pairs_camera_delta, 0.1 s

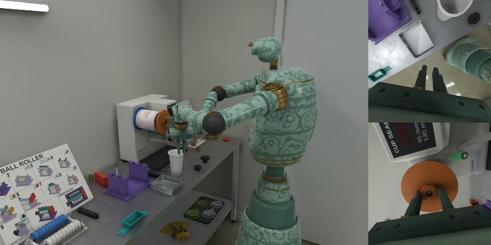R -106 -1 1645, -88 -14 46, -1 96 28, 39. L -13 145 1446, 1 96 29, 96 -9 28, 16. Base. Camera 1520, -1 -96 -28

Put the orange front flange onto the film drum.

R: position x=-2 y=+0 z=+0 grip=-10 | L: position x=+0 y=+0 z=+0 | base forward=+0 left=+0 turn_left=+0.0
